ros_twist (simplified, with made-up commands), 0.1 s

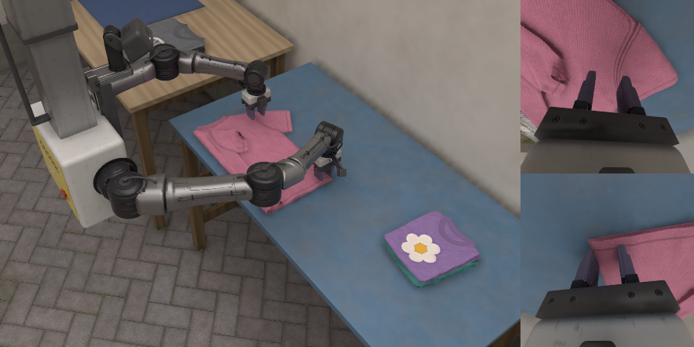R 687 -322 23, 0 0 -100, -100 -1 0, 32. L 650 31 65, 0 0 -100, 100 0 0, 36. Camera -249 -1253 1347, 41 57 -71, 82 -57 1

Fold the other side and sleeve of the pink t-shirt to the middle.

right_twist: {linear: {x: -0.003, y: 0.000, z: -0.024}, angular: {x: 0.00, y: 0.00, z: 0.00}}
right_gripper: {position: 0.032}
left_twist: {linear: {x: 0.000, y: 0.000, z: 0.000}, angular: {x: 0.00, y: 0.00, z: 0.00}}
left_gripper: {position: 0.036}
